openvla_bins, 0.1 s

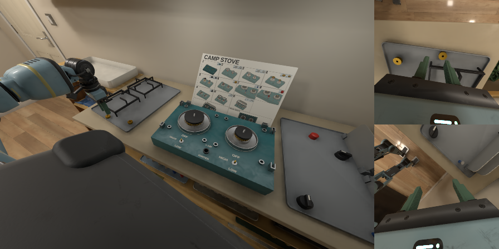R 423 202 155, -1 69 72, 89 -32 32, 76. L -416 -73 636, 0 70 72, -79 -44 43, 37. Base. Head 34 46. Camera 471, 0 -69 -72

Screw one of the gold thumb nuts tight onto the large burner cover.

128 128 128 128 128 128 177 125 128 131 127 126 126 86 128 128 128 128 128
